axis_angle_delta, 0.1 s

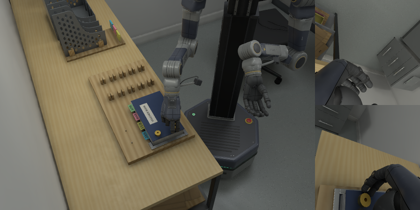R 480 -232 841, -1 0 -100, 99 13 -1, 30, tips 15 25 124, 24 69 125, 6 69 125, -10 41 63, -22 39 56. L 459 103 979, 94 34 2, -4 6 100, 30, tips 15 -24 124, 21 -69 126, 4 -69 125, -13 -70 122, -28 -72 109. Base. Camera 1238 -129 1843, -64 -15 -75, -18 98 -3

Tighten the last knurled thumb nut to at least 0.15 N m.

right position: 0.0 -0.1 0.0; rotation: 0.01 0.00 1.00 26.8; gripper: 3.1; thumb: 0.0 -0.1 0.0; index: 0.0 0.0 0.0; middle: 0.0 0.0 0.0; ring: 0.0 0.0 0.2; little: 0.1 -0.1 0.2
left position: 0.0 0.0 0.0; gripper: 3.0; thumb: 0.0 0.0 0.0; index: 0.0 0.0 0.0; middle: 0.0 0.0 0.0; ring: 0.0 0.0 0.0; little: 0.0 0.0 0.0
base: 0.0 0.0 0.0
